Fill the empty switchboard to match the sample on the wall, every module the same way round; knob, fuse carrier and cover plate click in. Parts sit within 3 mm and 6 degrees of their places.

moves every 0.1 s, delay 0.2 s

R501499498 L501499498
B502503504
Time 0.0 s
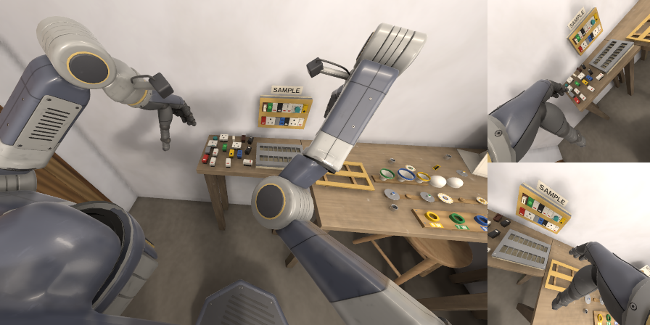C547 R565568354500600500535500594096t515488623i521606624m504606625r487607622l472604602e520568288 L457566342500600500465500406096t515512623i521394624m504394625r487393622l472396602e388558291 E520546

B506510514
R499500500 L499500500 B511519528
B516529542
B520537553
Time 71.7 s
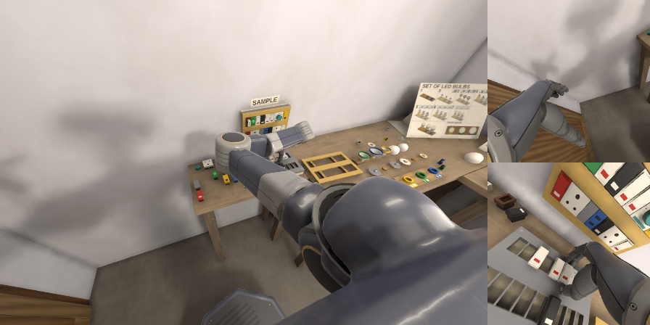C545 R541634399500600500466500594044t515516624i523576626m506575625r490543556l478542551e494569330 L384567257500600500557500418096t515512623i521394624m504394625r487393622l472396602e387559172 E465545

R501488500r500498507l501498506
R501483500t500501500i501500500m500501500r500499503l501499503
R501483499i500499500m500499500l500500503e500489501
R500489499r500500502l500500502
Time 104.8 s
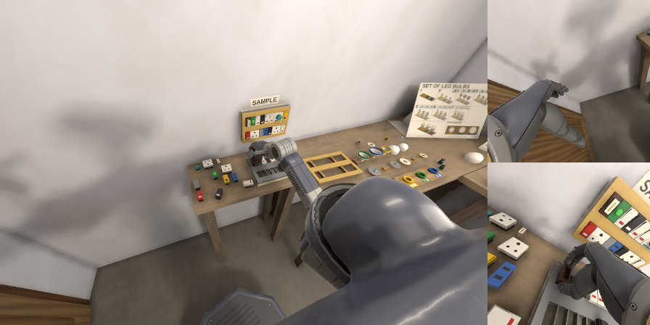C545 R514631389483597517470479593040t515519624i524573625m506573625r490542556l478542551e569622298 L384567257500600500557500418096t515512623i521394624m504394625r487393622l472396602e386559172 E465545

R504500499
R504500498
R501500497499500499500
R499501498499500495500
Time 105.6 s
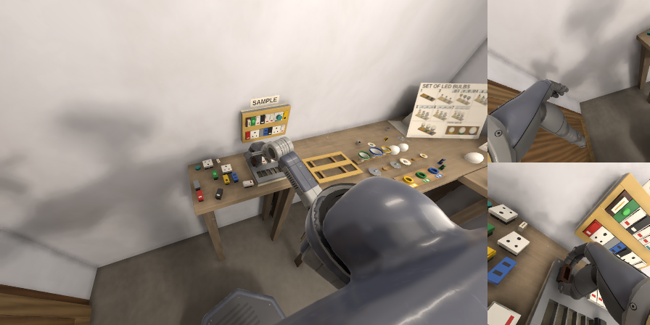C545 R514632389492598515468483593040t515519624i524573625m506573625r490542556l478542551e570621300 L384567257500600500557500418096t515512623i521394624m504394625r487393622l472396602e386559172 E465545

hold
hold
hold
R500501499t500509499i500496500m500495499
R500503499t500501500i500499500m500499500
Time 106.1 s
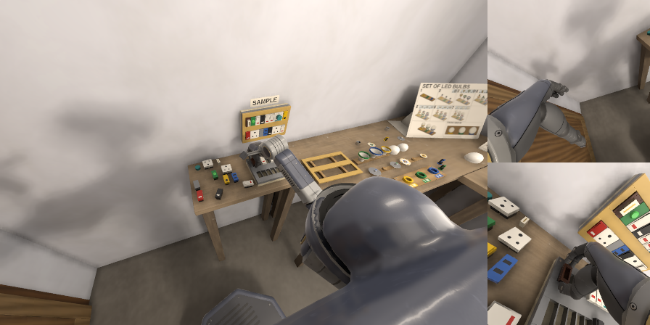C545 R514633389498599514467487594040t515519624i524573625m506573625r490542556l478542551e570619303 L384567257500600500557500418096t515512623i521394624m504394625r487393622l472396602e386559172 E465545

Rt500499500i500502500m500502500
R501503500t500497500i500503500m500503500
Rt500495500i500503500m500503500
R501502499t500494500i500504500m500504500r500499502l500499501
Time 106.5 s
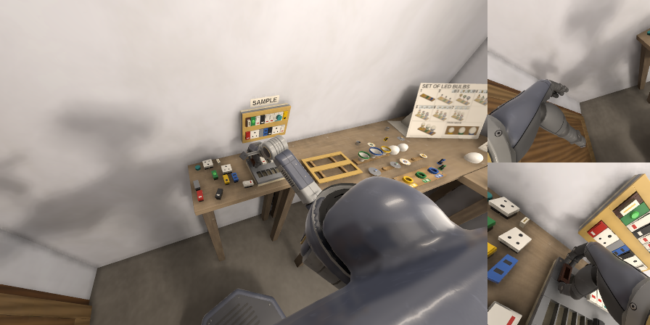C545 R513633389498599514467486593042t515518624i524575625m506575626r490542556l478542551e570619303 L384567257500600500557500418096t515512623i521394624m504394625r487393622l472396602e386559172 E465545

R500498499t500494500i500503500r500497503l501497503
R500492499t500494500r500499506l500499504
R501486499t500497500r500499504l501498504
R501484499t500501500r500500503l501499506
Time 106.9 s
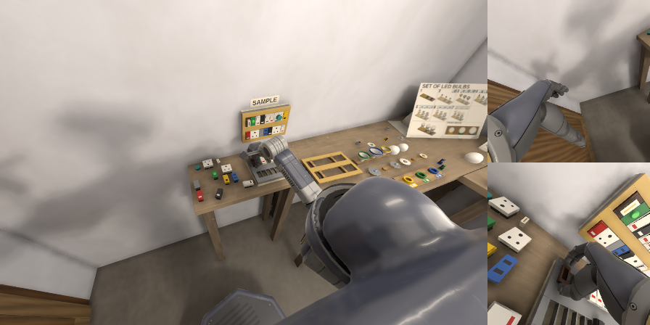C545 R513633389498599513467487594050t515515624i524579625m506579626r490541558l478541552e570619304 L384567258500600500557500418096t515512623i521394624m504394625r487393622l472396602e386559172 E465545

R501489499r500500502l501499504
Rr500500502
Rr500500502l500500501
Rr500500502l500500501
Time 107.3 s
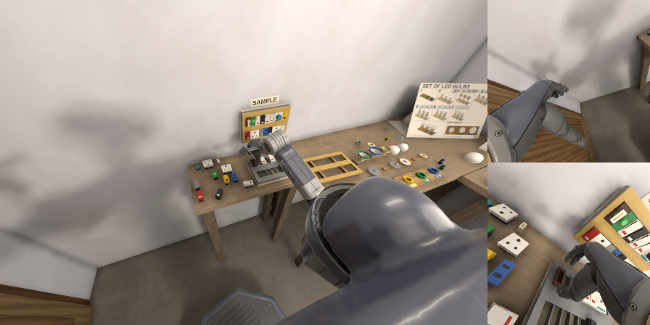C545 R513628389498599514467486593052t515513624i524580625m506580626r490540562l479539557e570617306 L384567257500600500557500418096t515512623i521394624m504394625r487393622l472396602e386559172 E465545

R499499499r500500502
R492499497499500500500r500500502e500497505
R482500494499499500500e496496510
R471500490498499500500
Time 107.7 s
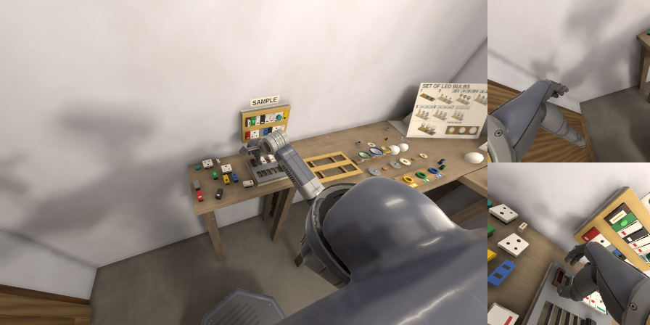C545 R513628389498599513467487594051t515514624i524580625m506580626r490540565l479539559e570617306 L384567257500600500557500418096t515512623i521394624m504394625r487393622l472396602e386559172 E465545

R463500488497499499500
R457499486496498499500
R455500485496498499500
R455500485496499500500e476490522
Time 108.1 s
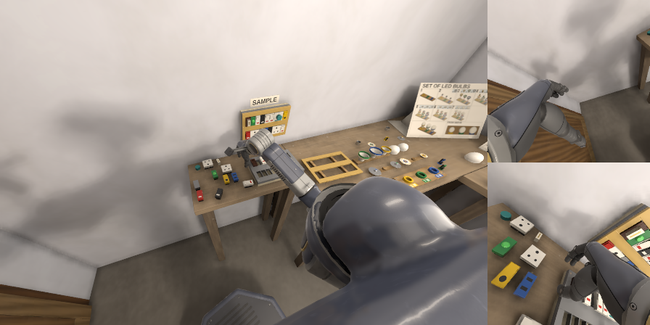C545 R499628384499600509465491593051t515514624i524580625m506580626r490540566l479539559e566615312 L384567257500600500557500418096t515512623i521394624m504394625r487393622l472396602e386559172 E465545

R456500486496499500500e475489521
R460501487497498499500e474491517
R466502488497499499500e476493513
R475505491498499500500e483496508
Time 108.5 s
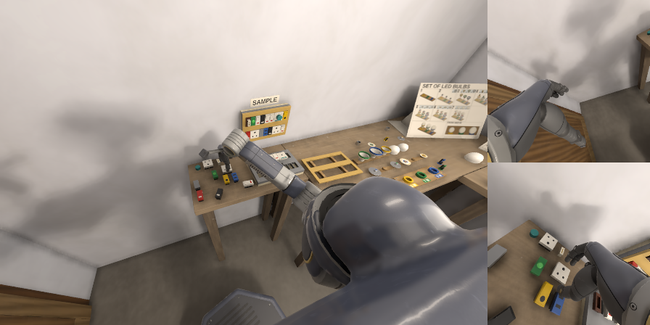C545 R478628378499600503463497593051t515514624i524580625m506580626r490540566l479539559e555611321 L384567257500600500557500418096t515512623i521394624m504394625r487393622l472396602e387559172 E465545

R484509494
R493510497499500500500
R499509499
hold
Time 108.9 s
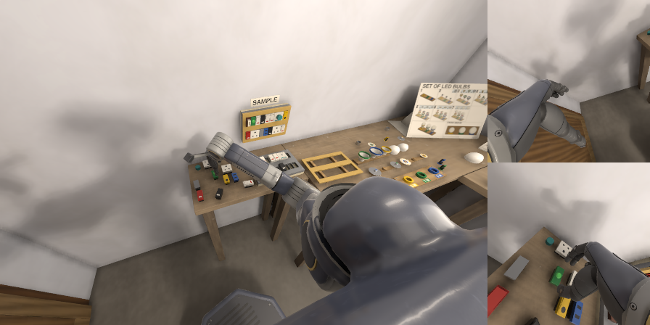C545 R468631374500600501462500593051t515514624i524580625m506580626r490540566l479539559e548610325 L384567257500600500557500418096t515512623i521394624m504394625r487393622l472396602e387559172 E465545

R501501500
hold
hold
R501503499500499501500
R500507499
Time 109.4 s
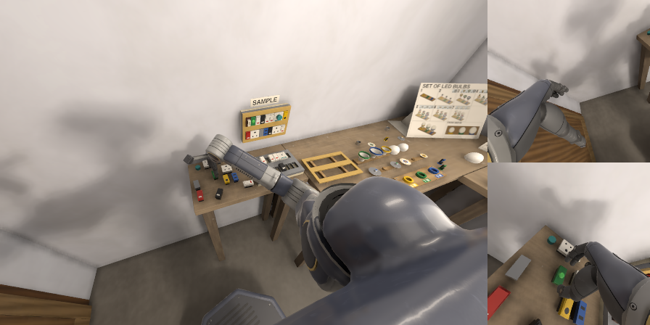C545 R468633374500600500462500593051t515514624i524580625m506580626r490540566l479539559e547610324 L384567257500600500557500418096t515512623i521394624m504394625r487393622l472396602e387559172 E465545

R500510499500499500500
R501511500
R502509500
R501505499
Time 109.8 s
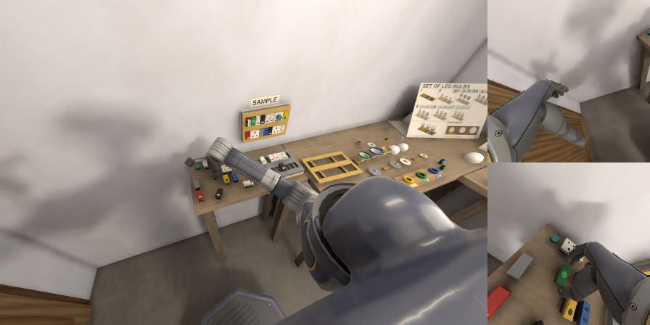C545 R468637374500600500461500592051t515514624i524580625m506580626r490540566l479539559e547612323 L384567257500600500557500418096t515512623i521394624m504394625r487393622l472396602e387559172 E465545

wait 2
R501500500
hold
Rt500504500i500496500m500495499
Rt500505500i500495500m500494499
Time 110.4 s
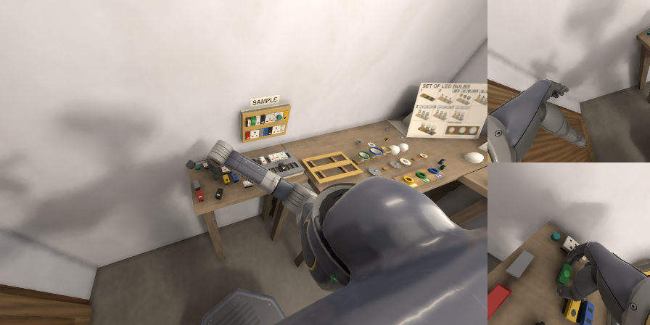C545 R468639374500600500461500592051t515514624i524580625m506580626r490540566l479539559e548613322 L384567257500600500557500418096t515512623i521394624m504394625r487393622l472396602e387559172 E465545

Rt500505500
Rt500504500i500495500m500495500
Rt500499500i500495500m500496500
Rt499500500i499500500m500501500
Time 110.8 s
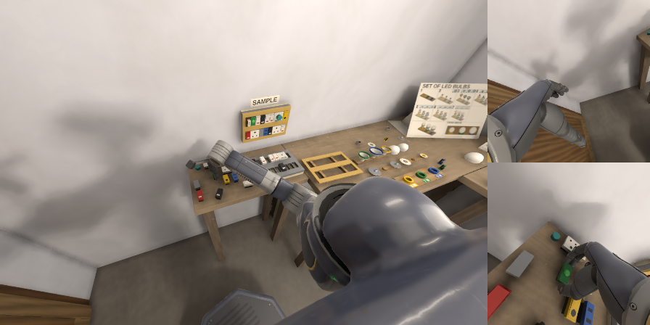C545 R468639374500600500461500592043t515517624i524575625m506575625r490540566l479539559e548613322 L384567257500600500557500418096t515512623i521394624m504394625r487393622l472396602e387559172 E465545

Rt500508499i499498499m500499499r500500499l500500499
Rt501516497i499496499m500496498r500500497l501500497
Rt502519497i499493499m500492498
Rt502516497i499492499r500500497
